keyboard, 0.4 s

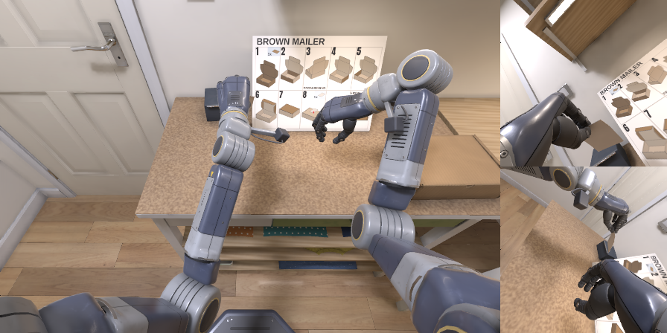R 208 425 438, 4 99 11, -93 0 36, 20, tips 15 29 125, 21 64 126, 4 64 125, -13 65 122, -27 67 109. L -24 361 540, -4 57 82, -1 82 -57, 0, tips 14 -39 124, 20 -49 125, 4 -51 126, -13 -47 121, -27 -49 110. Base. Head 0 51. Camera 1371, 0 78 63, 100 0 0

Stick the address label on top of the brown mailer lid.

L> d53 r10 s69 e3 j1
